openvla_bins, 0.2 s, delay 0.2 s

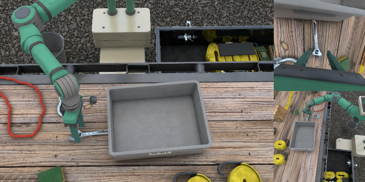R -241 174 1270, 3 70 72, -8 72 -69, 70. Camera 1675, -1 -47 -88

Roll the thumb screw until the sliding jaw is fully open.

124 128 125 116 150 123 139
